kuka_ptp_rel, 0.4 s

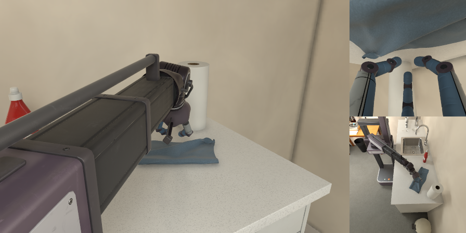R joints -45 139 137 9 -52 -67, 645 631 983, 35 52 -78, -40 84 38, 28, tips 0 -22 147, 19 11 147, -19 11 147. Torso joints 695. Camera 250 -27 1330, 48 80 -37, 86 -51 1

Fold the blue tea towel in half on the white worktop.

PTP_REL {A1 -6.71, A2 -11.6, A3 -11.6, A4 -5.10, A5 -1.20, A6 4.59}
GRIP(28.5)
SET_torso({t1 -0.8})
